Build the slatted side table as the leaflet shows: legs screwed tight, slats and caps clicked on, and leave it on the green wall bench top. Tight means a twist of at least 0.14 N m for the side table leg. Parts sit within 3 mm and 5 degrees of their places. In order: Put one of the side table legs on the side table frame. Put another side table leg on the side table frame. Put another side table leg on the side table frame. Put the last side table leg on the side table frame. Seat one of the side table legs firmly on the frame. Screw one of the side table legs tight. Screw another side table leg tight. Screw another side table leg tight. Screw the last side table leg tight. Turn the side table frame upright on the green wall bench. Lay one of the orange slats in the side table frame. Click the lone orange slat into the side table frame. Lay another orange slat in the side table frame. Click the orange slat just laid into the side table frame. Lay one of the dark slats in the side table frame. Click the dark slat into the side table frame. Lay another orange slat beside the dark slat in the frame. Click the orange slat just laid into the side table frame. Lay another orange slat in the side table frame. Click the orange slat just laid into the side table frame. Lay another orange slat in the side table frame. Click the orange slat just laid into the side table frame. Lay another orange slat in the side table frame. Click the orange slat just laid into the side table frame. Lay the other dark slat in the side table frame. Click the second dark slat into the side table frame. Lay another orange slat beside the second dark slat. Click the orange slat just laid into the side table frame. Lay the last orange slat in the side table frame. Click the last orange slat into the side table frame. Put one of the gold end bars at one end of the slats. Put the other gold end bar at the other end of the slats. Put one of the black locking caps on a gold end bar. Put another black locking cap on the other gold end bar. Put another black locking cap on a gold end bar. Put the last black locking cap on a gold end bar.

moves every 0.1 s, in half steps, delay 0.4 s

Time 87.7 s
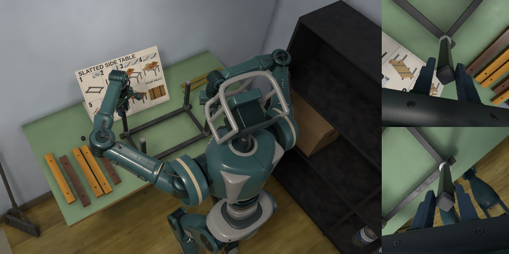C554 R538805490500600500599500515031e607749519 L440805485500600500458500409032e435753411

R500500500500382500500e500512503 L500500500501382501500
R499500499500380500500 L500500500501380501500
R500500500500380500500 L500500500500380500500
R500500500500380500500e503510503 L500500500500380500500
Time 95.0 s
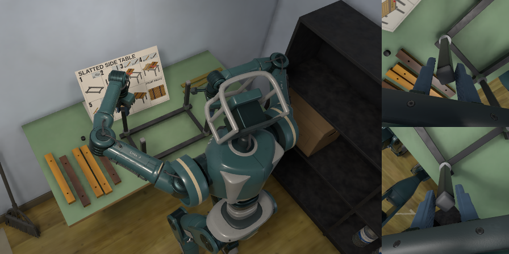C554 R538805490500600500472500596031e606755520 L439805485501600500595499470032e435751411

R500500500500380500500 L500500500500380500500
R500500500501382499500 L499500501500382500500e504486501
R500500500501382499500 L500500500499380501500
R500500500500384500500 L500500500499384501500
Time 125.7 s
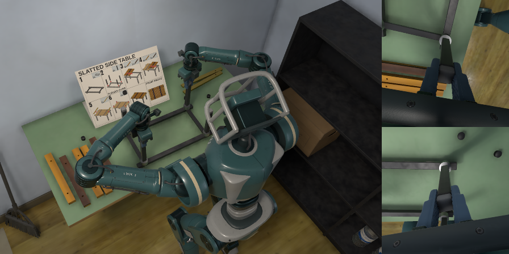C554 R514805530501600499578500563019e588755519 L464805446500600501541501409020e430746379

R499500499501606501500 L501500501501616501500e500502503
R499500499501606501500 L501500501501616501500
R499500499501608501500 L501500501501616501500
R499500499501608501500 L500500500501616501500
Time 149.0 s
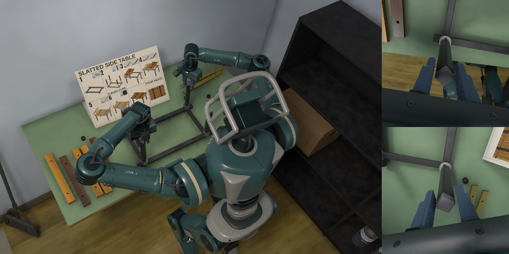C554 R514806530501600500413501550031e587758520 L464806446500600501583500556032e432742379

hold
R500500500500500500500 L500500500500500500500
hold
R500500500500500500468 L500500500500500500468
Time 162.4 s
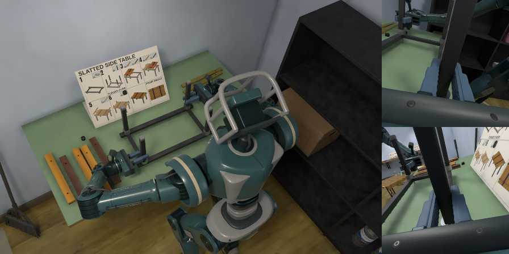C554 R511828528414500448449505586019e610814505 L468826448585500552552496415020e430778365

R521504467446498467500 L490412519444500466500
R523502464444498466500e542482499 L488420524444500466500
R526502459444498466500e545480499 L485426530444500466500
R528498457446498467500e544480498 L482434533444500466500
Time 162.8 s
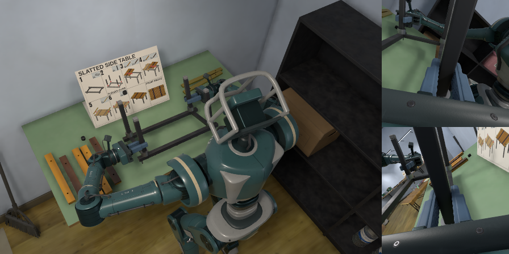C554 R513827524414500449455547576019e616811505 L467805449586501552546454424020e432770356

R530498454444496466500e544480495 L481444537443498467500
R530494454444496466500e544476495 L478454540443498467500
R532494453444496466500e542474494 L477464544443498467500
R530490451444496466500e540472494 L474474547443498467500
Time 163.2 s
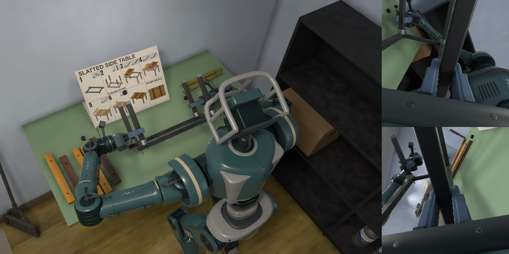C554 R518827517414500449471582549019e624809505 L464789454586500551530419450020e432766355

R530488451443498467500e540470494 L474484547443498467500
R530486454446498467500e537470494 L472498549443498467500
R529484459446496467500e532470495 L472508549444498468500
R528484460444496468500e530470495 L474518547444498468500
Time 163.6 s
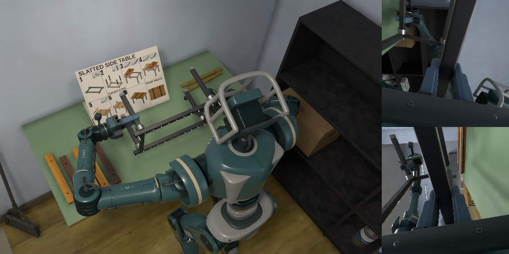C554 R524827507414500449494599510019e634804504 L460780462586500551507401489020e430763362

R526482461443498467500e528468497 L474528547443498467500
R523480464443498467500e525470497 L474538544443496467500
R521480470444498468500e523470497 L475550543444496468500
R518482473444498468500 L477560539444496468500e502526561
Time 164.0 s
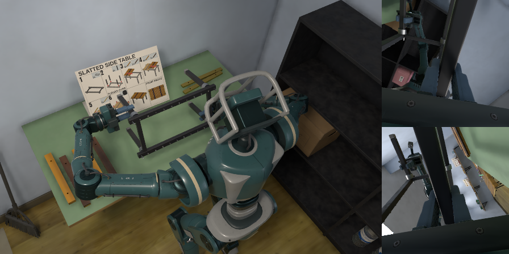C554 R529824498414500449518594470019e642798502 L454781472586500551483406529020e428760374

R515480479443498467500 L479568536444496468500e504542557
R512484484443498467500 L481578531444496468500e508550552
R510484490443498467500 L483586529444496468500
R506490494449498470500 L488588521447496471500
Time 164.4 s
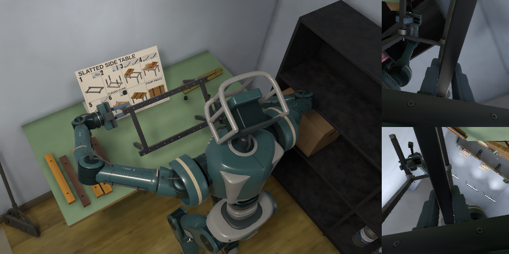C554 R534820491414499449538567436019e647792501 L449790482586500551462433564020e428760388

R504498499451498472500 L489592514451496472500
R501508499464498479500 L492576509463496481500
R501516499 L496550504
R503516497496498499500 L497524500e506528508
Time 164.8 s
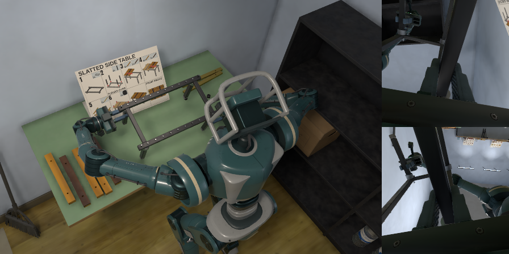C554 R536818488414499449549524416019e649787501 L445807488586500551450474583020e430770400

L497510500500498503500e503518503
R501502499 Le499504499
hold
hold
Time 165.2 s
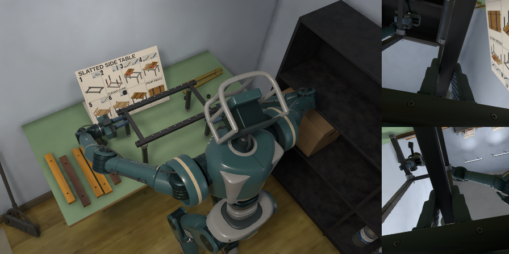C554 R536820488414499449551500414019e649787501 L445821489585500552448499585020e434781408

hold
hold
R503502500 L497500500
R503506500 L497504500
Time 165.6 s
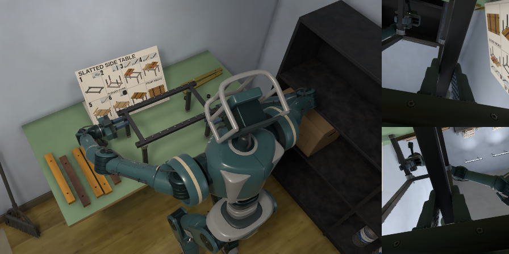C554 R536821488414499449551499414019e648787502 L445822489586500552448500586020e435783409

R501508499 L497506500
R500498500 L500498500501498501500
R501496499 L497498500
hold
R501498499
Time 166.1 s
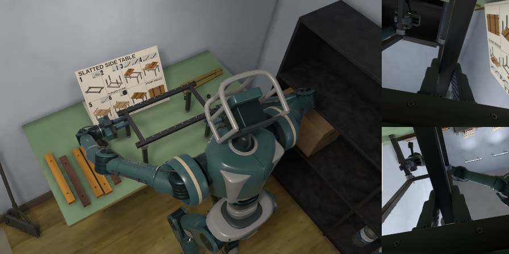C554 R536822489414499449551499414019e648787502 L445822489585500552448499585020e435783409

hold
hold
L500498500
hold
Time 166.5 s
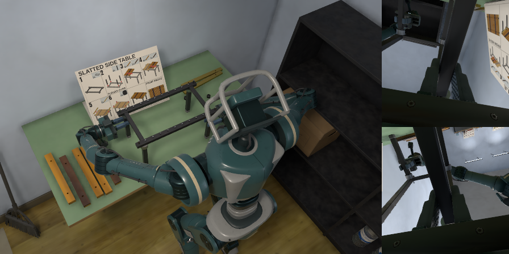C554 R536822489414499449551500414019e648788502 L445822489585500552448499585020e435783409

hold
hold
hold
L500498500
hold
hold
hold
L500498500501498501500
hold
hold
L500498500
R500498497500500500523 L500500500500500500523
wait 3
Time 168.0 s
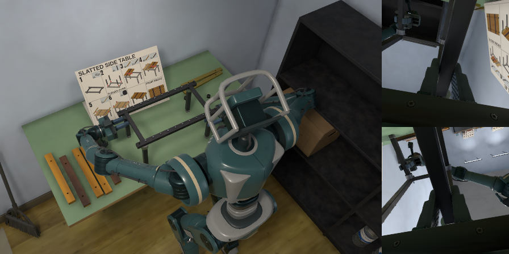C554 R536822489414499449551500414019e648788502 L445822489585500552448499585020e435783408

hold
hold
R503500503 L497500497
R519500512 L480500489
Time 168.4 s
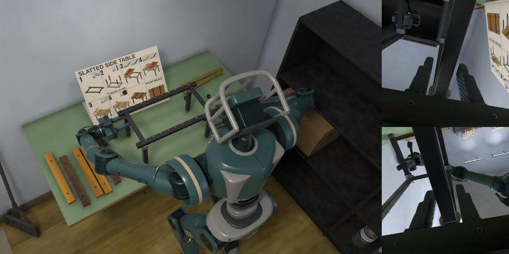C554 R536821488414499449551500414038e648787502 L445822489585500552448499585043e435783409

R537500522501500501500 L457500478500500503500
R550502532517500503500 L442502468504500515500
R553504543537498505500 L433504463510498532500
R545498557568494510500 L423508456517498561500
R535492567594488515500 L414514453523502586500
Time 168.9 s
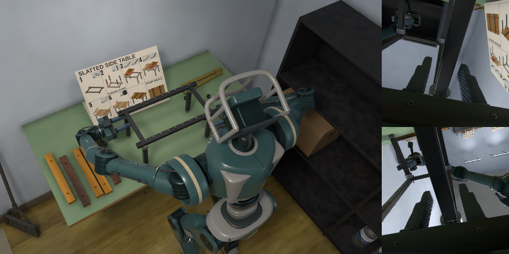C554 R537821489414499449551500414042e649787501 L443822488585500552448499585043e435784408

R524486570606480517500 L413514455526510597500
R518482565606474514500 L416514457523518600500
R517478561603466514500e503486500 L416512457517528600500e485440449
R519474555599458513500e497482506 L417510459510534596500e494450458
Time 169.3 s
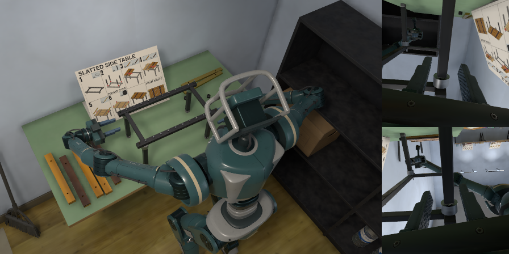C554 R547822498415510449552525418042e654781499 L429824481583517554449481584043e433781405

R522470552598450511500 L412508465504542596500e495456473
R523466548596446510500 L409512467497548595500e498464484
R528468541589440506500 L408522477490552588500e502478510
R532466539586432503500 L408534489483554584500e505494524
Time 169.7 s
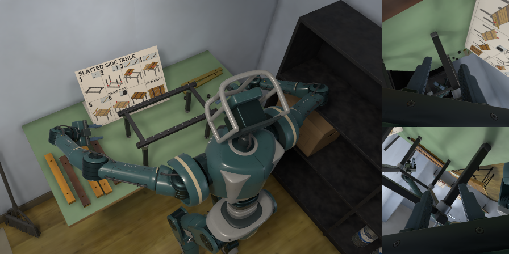C554 R552818511421539452557577469042e655776498 L412826471561561551488443581043e429767394

R536466538582426502500 L424552498476552574500e506506540
R539464535578422497500 L442562502474546561500e508516541
R543464533572416495500 L466552503482530538500e505522530
R546464533565412490500 L486536503490514519500e503518517
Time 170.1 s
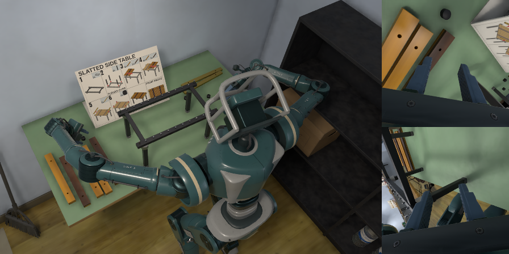C554 R557812521435565461547575546042e654772500 L393829465524590536551457574043e429760391

R549464533559408488500 L497520500e500514506
R551462536555404484500 Le500504503
R556464540548402479500
R556464543539404477500
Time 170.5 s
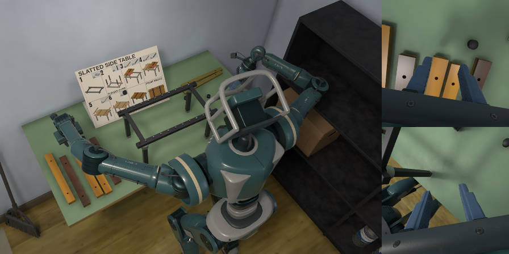C554 R566804529455585473505533594042e652770502 L380839465491598519583497556043e430763398

R553470543531412477500
R546474542522424477500
R534482533514448483500
R520488522508470489500
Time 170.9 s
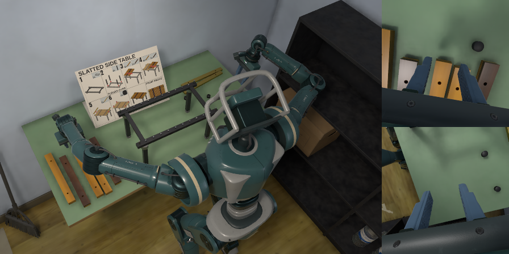C554 R577796536479597488443498582042e648768506 L380842465489598518584500554043e430764399

R510494513
hold
hold
R499502499500500500500
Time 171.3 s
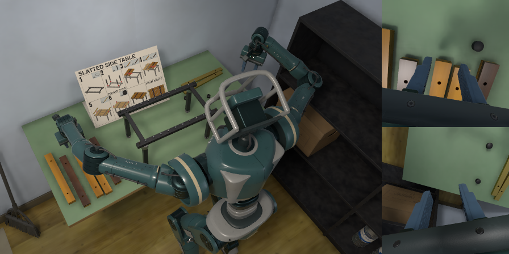C554 R586791544498600499409499542042e645767508 L380842465489598518584500555043e430764399

L499504501500500500497
R500500500 L499520501
L499536501
L497544503499498501500
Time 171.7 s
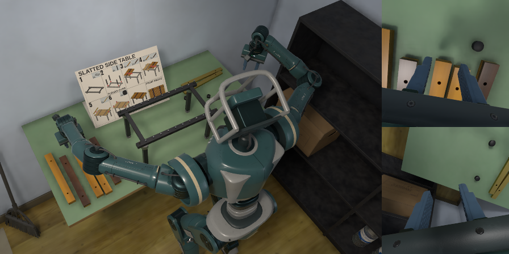C554 R587790546500600500407500537042e644767508 L380842465489598518584500555043e430764399

L497542506
L499536504
L499530501
L501518496
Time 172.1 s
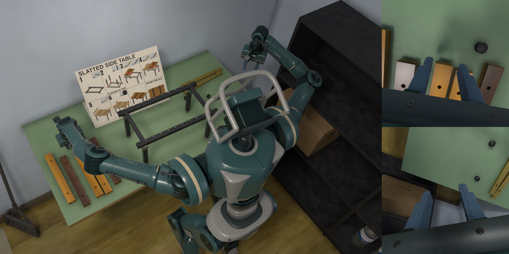C554 R587790546500600500407500537042e644767508 L380847465489598517584500555040e430766400

L507506490
L508500486
L507500487
L504500493
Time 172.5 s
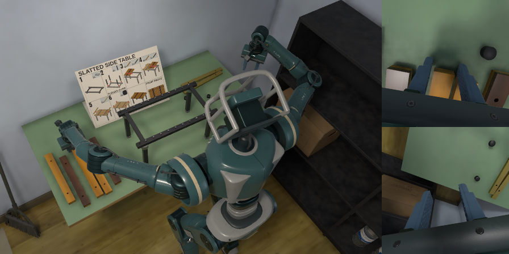C554 R587790546500600500407500537042e644767508 L379854465488598517583501555040e431771404

hold
hold
hold
L501500501500500500461
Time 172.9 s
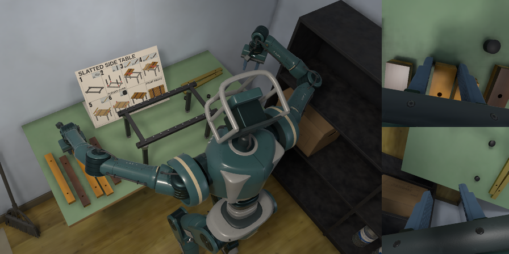C554 R587790546500600500407500537042e644767508 L381854463488598517583501555040e430770401

hold
hold
L500500500
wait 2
L497500497
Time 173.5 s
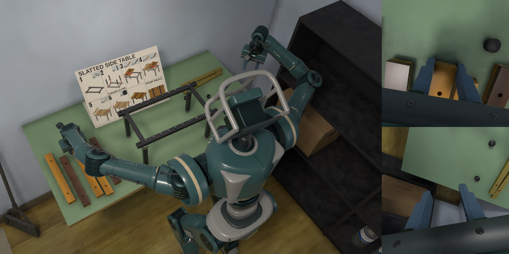C554 R587790546500600500407500537042e644767508 L381854463488598517583501555032e430770400

L490500493
L486500492
L486500492
L491500494
L497500497
hold
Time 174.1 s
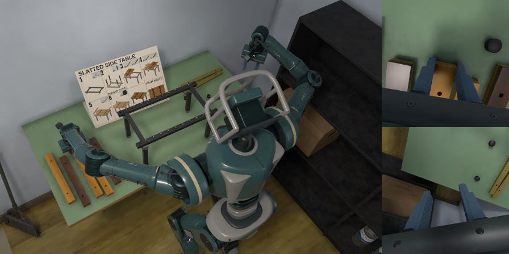C554 R587790546500600500407500537042e644767508 L380854462488598517583501556031e430770400

hold
L500500500500500500511
hold
hold
hold
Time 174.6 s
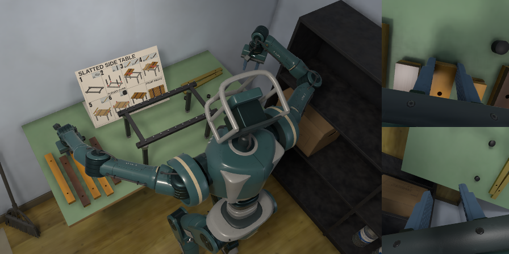C554 R587790546500600500407500537042e644767508 L378854461488598517583501556031e430771400

L500490500
L500470500
L507450496497500497500
L525440488494500494500
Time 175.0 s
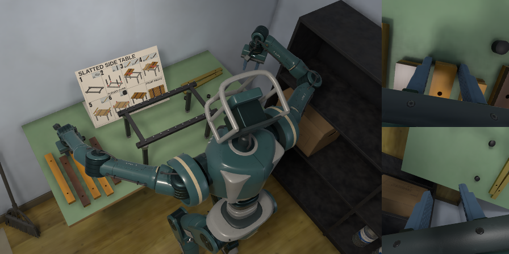C554 R587790546500600500407500537042e644767508 L378854461488598517583501556042e430771400

L553440474486500489500
L583442458476500485500e495454456
L593456453476500485500e495468456
L586482458483500489500
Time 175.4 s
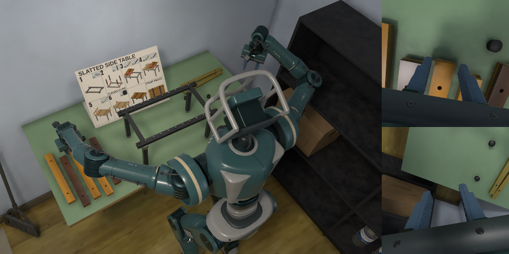C554 R587790546500600500407500537042e644767508 L379849461489598516583501555042e430767398

L560506469
L529518484
L511518494
hold
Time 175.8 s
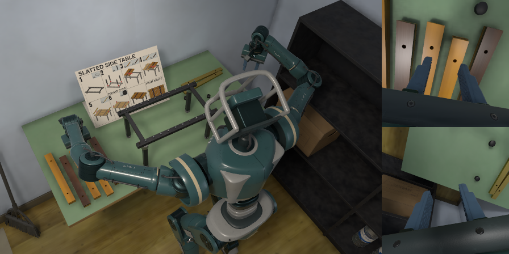C554 R587790546500600500407500537042e644767508 L394837454497600504583500555042e428759389

L500502500499500499500
L500500500
L500500500
L503508497
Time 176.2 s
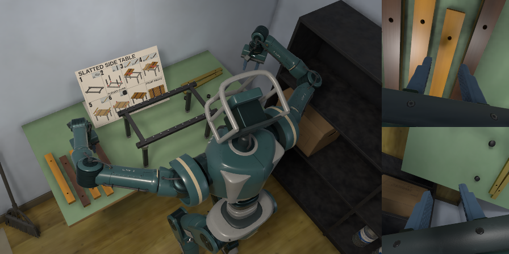C554 R587790546500600500407500537042e644767508 L402839450499600500583500555042e428758384

L506520491
L507532487
L508538486e497524492
L508538489e498524490
